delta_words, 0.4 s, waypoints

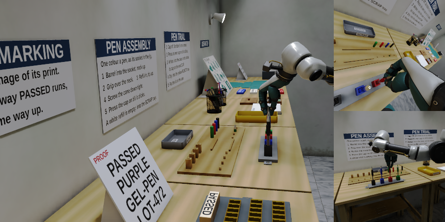R 349 263 1207, 0 100 0, -44 0 90, 1, tips 14 38 124, 24 54 125, 6 53 125, -11 42 56, -22 42 51. Base. Camera 394, -1 20 98, 100 5 0

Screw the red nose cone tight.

R left 1 down 1 near 1 ccw 15 close 1t500499500i500501500m500501500r500499500l500500500
